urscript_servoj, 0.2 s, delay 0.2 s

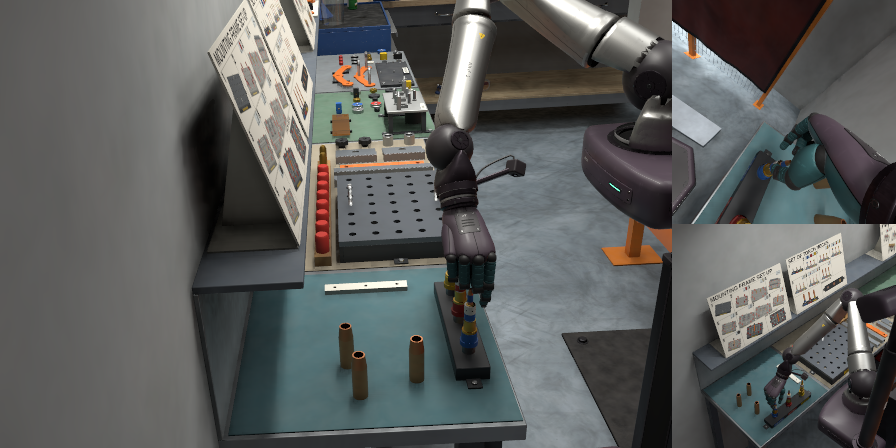R joints 44 65 55 119 152 -23 109, 381 135 141, -5 3 -100, -1 100 3, 14, tips 15 26 124, 15 67 126, 6 43 75, -10 40 66, -22 39 60. Torso joints 877. Base. Camera 650 1075 753, -5 -89 -45, -100 8 -6
servoj([0.7691, 1.1411, 0.9605, 2.0762, 2.6569, -0.3996, 1.8988])
rq_move(219)
set_thumb([0.015, 0.026, 0.124])
set_index([0.015, 0.067, 0.126])
set_middle([0.006, 0.043, 0.075])
set_ring([-0.010, 0.040, 0.066])
set_little([-0.022, 0.039, 0.060])
set_torso([0.877])
set_base([0.000, 0.000, 0.0000])

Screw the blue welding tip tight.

servoj([0.7700, 1.1937, 0.9999, 2.0115, 2.6266, -0.5488, 1.7943])
rq_move(217)
set_thumb([0.015, 0.027, 0.124])
set_index([0.015, 0.067, 0.125])
set_ring([-0.010, 0.040, 0.065])
set_little([-0.021, 0.039, 0.059])
set_base([0.000, 0.000, -0.0002])
